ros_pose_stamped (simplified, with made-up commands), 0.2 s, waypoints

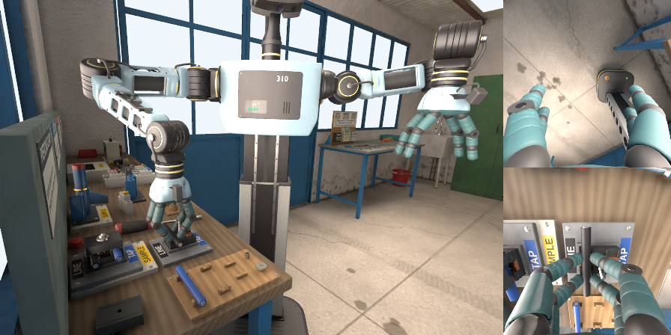R 404 -214 49, 0 0 -100, -64 77 0, 7, tips 18 -13 130, 19 11 131, -19 11 131, -19 -13 131. L 365 361 253, 0 0 -100, 0 -100 0, 112, tips 19 66 131, 19 -66 131, -19 -66 131, -19 66 131. Base. Camera 922 -12 327, -97 -4 -22, -5 100 3
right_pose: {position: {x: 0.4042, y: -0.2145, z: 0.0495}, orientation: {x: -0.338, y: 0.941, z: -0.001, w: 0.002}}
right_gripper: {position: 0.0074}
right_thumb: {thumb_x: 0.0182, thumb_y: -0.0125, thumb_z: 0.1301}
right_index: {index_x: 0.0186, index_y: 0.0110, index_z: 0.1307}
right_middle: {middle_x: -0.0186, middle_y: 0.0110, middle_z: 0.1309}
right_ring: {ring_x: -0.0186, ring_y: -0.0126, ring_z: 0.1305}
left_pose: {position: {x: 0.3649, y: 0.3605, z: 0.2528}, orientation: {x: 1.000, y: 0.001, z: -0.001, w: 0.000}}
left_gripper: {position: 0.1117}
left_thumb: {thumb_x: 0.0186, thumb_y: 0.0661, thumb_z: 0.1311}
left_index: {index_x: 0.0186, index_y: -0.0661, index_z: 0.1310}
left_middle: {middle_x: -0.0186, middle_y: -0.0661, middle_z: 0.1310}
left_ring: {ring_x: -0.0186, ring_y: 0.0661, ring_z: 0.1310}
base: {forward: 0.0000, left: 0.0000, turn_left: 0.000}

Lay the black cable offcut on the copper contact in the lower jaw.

right_pose: {position: {x: 0.4043, y: -0.2145, z: 0.0496}, orientation: {x: -0.337, y: 0.941, z: -0.001, w: 0.002}}
right_gripper: {position: 0.0000}
right_thumb: {thumb_x: 0.0182, thumb_y: -0.0121, thumb_z: 0.1301}
right_index: {index_x: 0.0186, index_y: 0.0100, index_z: 0.1302}
right_middle: {middle_x: -0.0186, middle_y: 0.0100, middle_z: 0.1304}
right_ring: {ring_x: -0.0186, ring_y: -0.0116, ring_z: 0.1300}
left_pose: {position: {x: 0.3648, y: 0.3605, z: 0.2528}, orientation: {x: 1.000, y: 0.001, z: -0.001, w: 0.000}}
base: {forward: 0.0000, left: 0.0001, turn_left: 0.000}
